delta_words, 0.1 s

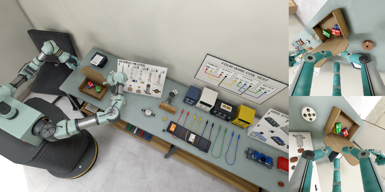R -237 1227 754, -51 79 34, -71 -60 35, 32, tips 0 -24 147, 21 12 146, -21 12 147. L -518 1225 897, 58 80 -16, -73 60 31, 31, tips 0 23 146, 21 -12 146, -20 -12 146. Base. Camera 1442, 4 89 46, 100 -5 0

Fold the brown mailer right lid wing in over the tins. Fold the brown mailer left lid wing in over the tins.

R right 9 down 6 away 12 tipaway 6 ccw 15 tipright 5 open 1t500500500i500500500m500500500 L right 2 down 8 away 14 tipaway 8 cw 16 tipright 2 open 1t500500500i501500500m499500500 B500500500
